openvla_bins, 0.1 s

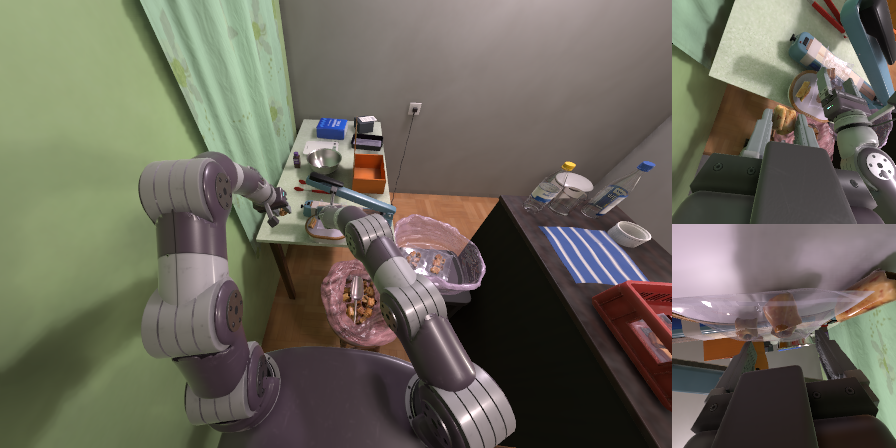R -27 -64 968, -4 -19 98, -100 3 -3, 85. L -186 -47 782, 17 27 95, 97 -24 -10, 33. Base. Head 5 48. Camera 1497, 0 -67 -75

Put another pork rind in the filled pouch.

128 128 133 128 128 128 222 128 128 128 128 128 128 87 128 128 128 128 128
